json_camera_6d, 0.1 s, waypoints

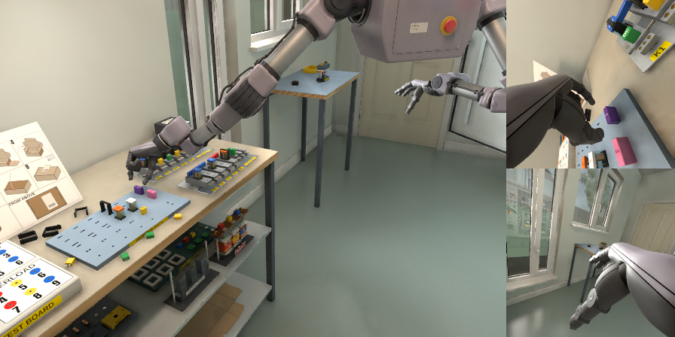R 609 -271 1528, -45 59 67, -6 -77 63, 96, tips 15 -12 123, 26 105 124, 5 106 125, -16 106 122, -40 102 103. L -394 34 1285, -28 96 -7, 92 24 -32, 30, tips 15 -15 124, 23 -77 125, 5 -43 75, -11 -40 66, -27 -38 59. Base. Camera 655, -3 -90 -44
{"right": {"position": [0.609, -0.271, 1.528], "rotation": [-0.889, -0.247, -0.387, -0.062, -0.770, 0.635], "gripper": 0.096, "thumb": [0.015, -0.012, 0.123], "index": [0.026, 0.105, 0.124], "middle": [0.005, 0.106, 0.125], "ring": [-0.016, 0.106, 0.122], "little": [-0.040, 0.102, 0.103]}, "left": {"position": [-0.394, 0.034, 1.285], "rotation": [0.285, 0.153, 0.946, 0.918, 0.242, -0.316], "gripper": 0.030, "thumb": [0.015, -0.015, 0.124], "index": [0.023, -0.077, 0.125], "middle": [0.005, -0.043, 0.075], "ring": [-0.011, -0.040, 0.066], "little": [-0.027, -0.038, 0.059]}, "base": [0.000, 0.000, 0.000]}

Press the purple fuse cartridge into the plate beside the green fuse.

{"right": {"position": [0.609, -0.271, 1.528], "rotation": [-0.888, -0.247, -0.387, -0.062, -0.770, 0.635], "gripper": 0.096, "thumb": [0.015, -0.012, 0.123], "index": [0.026, 0.105, 0.124], "middle": [0.005, 0.106, 0.125], "ring": [-0.016, 0.106, 0.122], "little": [-0.040, 0.102, 0.103]}, "left": {"position": [-0.392, 0.037, 1.287], "rotation": [0.285, 0.155, 0.946, 0.916, 0.246, -0.316], "gripper": 0.031, "thumb": [0.015, -0.014, 0.124], "index": [0.023, -0.077, 0.125], "middle": [0.005, -0.043, 0.075], "ring": [-0.011, -0.040, 0.066], "little": [-0.027, -0.038, 0.059]}, "base": [0.000, 0.000, 0.000]}
